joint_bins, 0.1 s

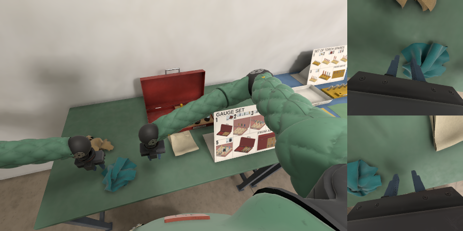R joints 72 31 -108 126 -119 79 -75, 474 -5 96, -1 -1 -100, -8 -100 1, 34. L joints 83 59 -123 129 60 -63 75, 500 275 75, -1 0 -100, -5 -100 0, 31. Torso joints 887. Base. Head -14 49. Camera 139 -16 793, 63 -16 -76, -25 -97 0

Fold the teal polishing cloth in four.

128 130 128 128 128 127 126 80 128 126 129 127 129 128 129 71 128 126 131 128 128 128
